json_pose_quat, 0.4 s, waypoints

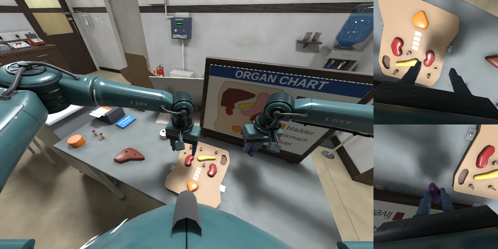R 410 -249 96, 7 0 -100, -5 100 0, 24. L 408 11 95, 1 0 -100, 30 95 0, 69. Base. Head 0 42. Camera 113 0 494, 74 0 -67, 0 -100 0
{"right": {"position": [0.410, -0.249, 0.096], "rotation": [0.033, -0.027, 0.999, -0.001], "gripper": 0.024}, "left": {"position": [0.408, 0.011, 0.095], "rotation": [0.006, 0.152, 0.988, -0.002], "gripper": 0.069}, "base": [0.000, 0.000, 0.000], "head": [-0.001, 0.733]}

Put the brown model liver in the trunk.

{"right": {"position": [0.397, -0.236, 0.103], "rotation": [0.032, 0.264, 0.964, -0.009], "gripper": 0.021}, "left": {"position": [0.421, 0.106, 0.097], "rotation": [0.004, -0.105, 0.994, -0.001], "gripper": 0.100}}
